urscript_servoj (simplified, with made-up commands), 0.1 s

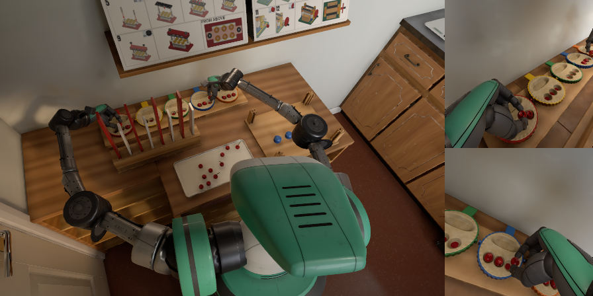R joints 105 11 -87 54 71 -60 44, 730 7 73, -2 14 -99, 99 11 0, 5, tips 15 34 124, 16 62 125, 7 45 64, -10 42 57, -22 41 52. L joints 94 59 -75 50 126 -68 -18, 649 402 74, -11 -55 -83, -98 20 0, 5, tips 15 -32 124, 16 -60 126, 7 -45 64, -10 -41 58, -22 -42 53. Torso joints 154. Base. Camera -6 211 923, 47 -20 -86, -24 -97 9
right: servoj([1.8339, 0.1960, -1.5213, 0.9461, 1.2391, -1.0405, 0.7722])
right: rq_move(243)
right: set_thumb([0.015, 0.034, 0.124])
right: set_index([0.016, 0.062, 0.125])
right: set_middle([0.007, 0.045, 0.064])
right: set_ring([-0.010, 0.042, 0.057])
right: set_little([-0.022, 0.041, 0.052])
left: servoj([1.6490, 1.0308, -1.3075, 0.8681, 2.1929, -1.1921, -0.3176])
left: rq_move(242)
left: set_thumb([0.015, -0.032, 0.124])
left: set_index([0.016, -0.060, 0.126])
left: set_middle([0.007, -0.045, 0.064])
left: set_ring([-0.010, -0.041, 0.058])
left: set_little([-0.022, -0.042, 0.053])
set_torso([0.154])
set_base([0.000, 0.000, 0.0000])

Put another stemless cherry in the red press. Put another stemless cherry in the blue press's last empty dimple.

right: servoj([1.8127, 0.2033, -1.5280, 0.9601, 1.2206, -1.0224, 0.7874])
right: rq_move(255)
right: set_thumb([0.016, 0.039, 0.123])
right: set_index([0.016, 0.056, 0.124])
right: set_middle([0.007, 0.045, 0.065])
right: set_ring([-0.010, 0.041, 0.058])
left: servoj([1.6184, 1.0294, -1.2994, 0.8607, 2.2019, -1.1784, -0.3415])
left: rq_move(255)
left: set_thumb([0.016, -0.037, 0.123])
left: set_index([0.016, -0.055, 0.124])
left: set_ring([-0.010, -0.042, 0.057])
left: set_little([-0.021, -0.041, 0.053])
